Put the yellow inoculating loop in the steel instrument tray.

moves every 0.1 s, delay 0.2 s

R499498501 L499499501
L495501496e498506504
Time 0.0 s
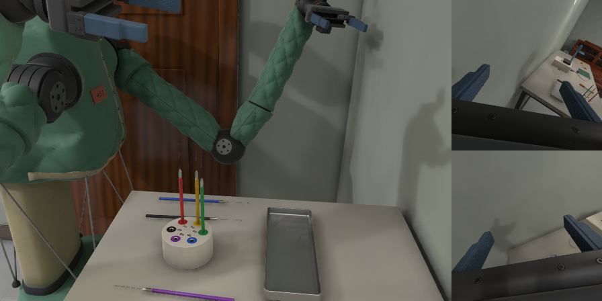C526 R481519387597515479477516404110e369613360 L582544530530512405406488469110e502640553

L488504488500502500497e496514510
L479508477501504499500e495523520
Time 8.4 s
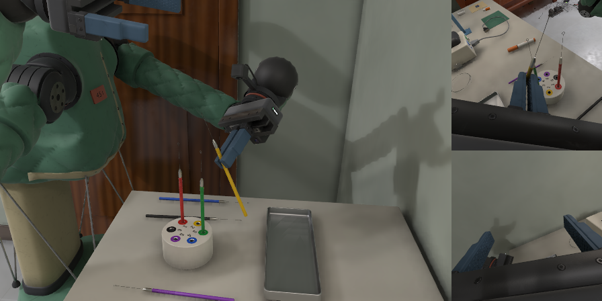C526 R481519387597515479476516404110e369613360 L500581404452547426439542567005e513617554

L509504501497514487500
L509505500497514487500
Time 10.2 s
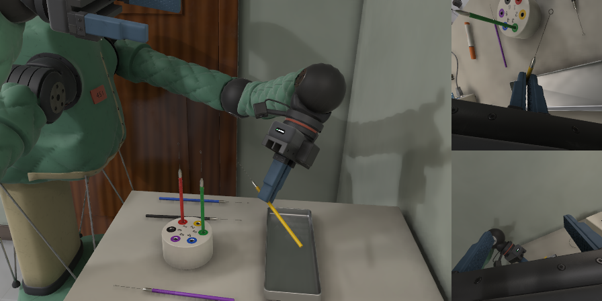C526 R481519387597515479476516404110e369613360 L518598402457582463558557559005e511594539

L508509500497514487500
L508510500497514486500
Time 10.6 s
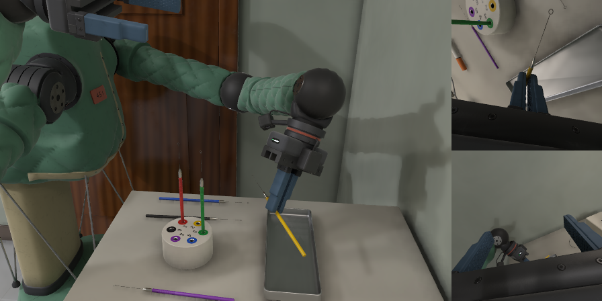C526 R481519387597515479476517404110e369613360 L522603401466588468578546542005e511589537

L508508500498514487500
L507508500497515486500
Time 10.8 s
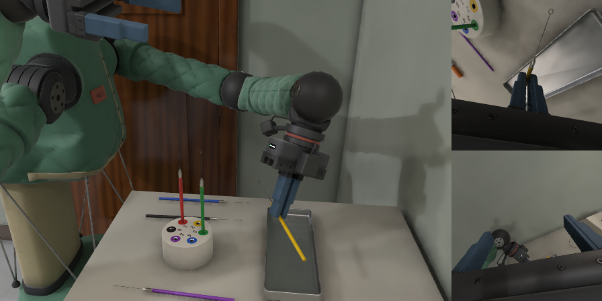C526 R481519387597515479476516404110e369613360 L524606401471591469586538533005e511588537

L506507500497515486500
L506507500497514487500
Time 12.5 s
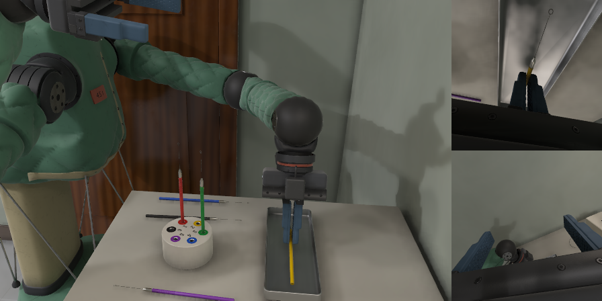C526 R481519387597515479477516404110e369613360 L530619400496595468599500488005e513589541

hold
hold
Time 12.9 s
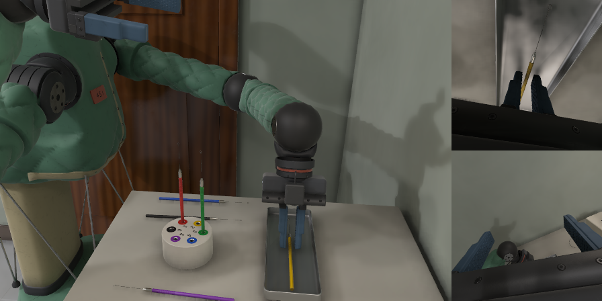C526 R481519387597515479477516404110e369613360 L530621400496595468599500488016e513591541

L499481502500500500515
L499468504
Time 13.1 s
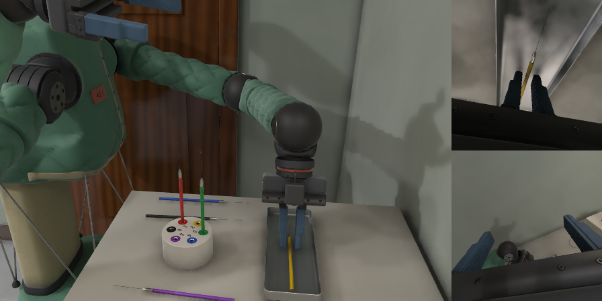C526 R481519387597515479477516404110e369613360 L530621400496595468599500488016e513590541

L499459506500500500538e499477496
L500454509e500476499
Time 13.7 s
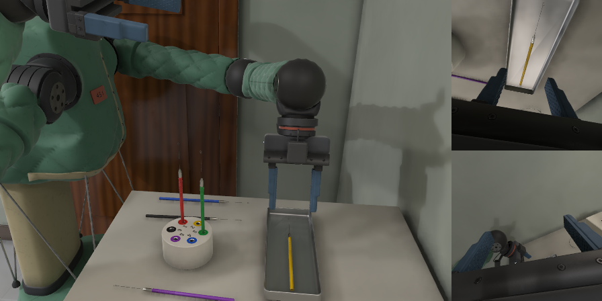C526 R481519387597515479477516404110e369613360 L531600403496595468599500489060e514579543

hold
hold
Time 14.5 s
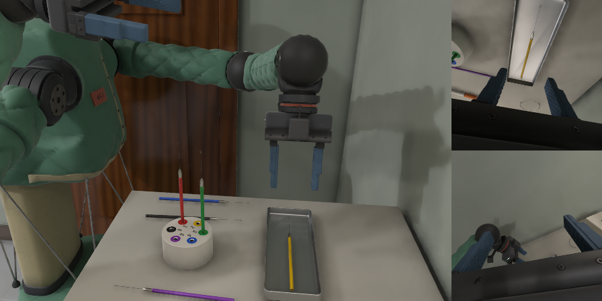C526 R481519387597515479477516404110e369613359 L531593405496595468599500488060e515576543

hold
hold
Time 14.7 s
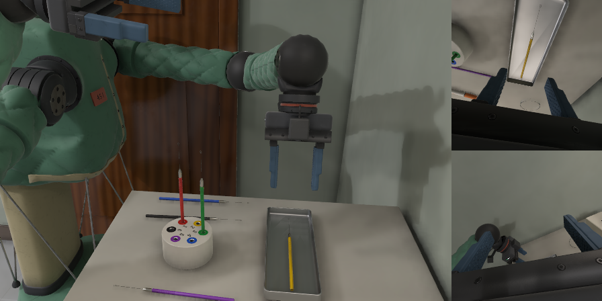C526 R481519387597515479477516404110e369613359 L531593405496595468599500488060e515576543

done
